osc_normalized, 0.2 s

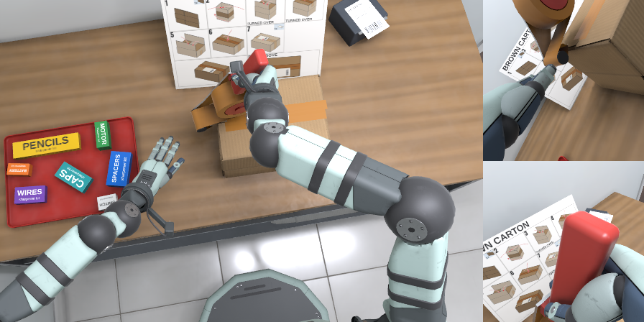R 624 -16 394, 56 54 -62, 44 -83 -33, 13, tips 8 27 103, 18 49 104, 3 56 105, -10 52 102. L 486 186 208, 14 -7 -99, -88 46 -16, 25, tips 46 -87 63, 23 -121 81, 4 -129 86, -14 -120 84. Base. Camera 230 59 1222, 25 -5 -97, -18 -98 1

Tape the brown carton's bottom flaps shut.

[-0.010, -0.016, 0.032, 0.010, 0.004, 0.000, 1.00, 0.008, 0.000, 0.006, -0.005, -0.001, 0.006, 0.000, 0.000, 0.000, 0.000, 0.000, 0.000, -0.007, -0.005, 0.004, 0.000, 0.000, 0.000, 0.39, 0.000, 0.000, 0.000, 0.000, 0.000, 0.000, 0.000, 0.000, 0.000, 0.000, 0.000, 0.000, 0.000, 0.000, 0.000]
